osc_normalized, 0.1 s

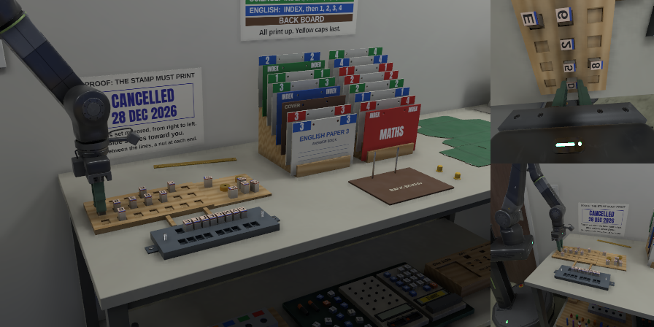R 401 -150 886, 0 0 -100, -40 -92 0, 19. Base. Camera -112 -1001 1343, 72 60 -36, 64 -77 0

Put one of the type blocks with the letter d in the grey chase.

[0.001, 0.000, 0.049, 0.000, 0.000, 0.000, 1.00, 0.000, 0.000, 0.000]
